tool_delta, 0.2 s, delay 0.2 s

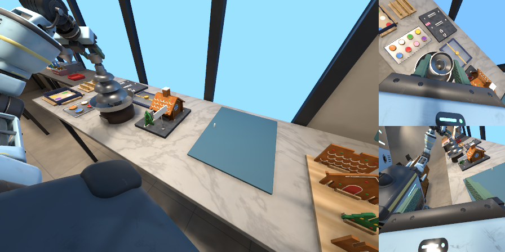R 293 125 93, -90 18 40, 44 28 85, 110. L -414 117 619, -9 72 69, 99 0 13, 52. Base. Camera 437, 0 64 77, 100 0 0

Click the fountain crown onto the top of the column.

R500500500 L496499506500500500490 B500500500
